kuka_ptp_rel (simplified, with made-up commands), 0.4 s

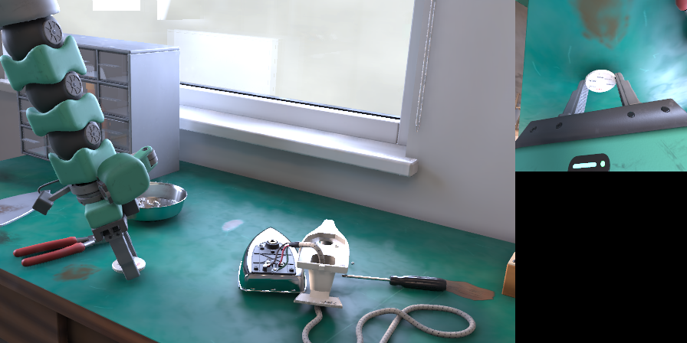R joints -9 13 -11 33 15 -1 52, 497 17 23, 26 -22 -94, 67 74 1, 48. Torso joints 329. Camera -94 -589 434, 80 52 -29, 55 -83 5

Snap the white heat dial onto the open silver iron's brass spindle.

PTP_REL {A1 5.53, A2 -3.53, A3 5.25, A4 -0.01, A5 -16.31, A6 1.32, A7 -16.88}
GRIP(36.0)
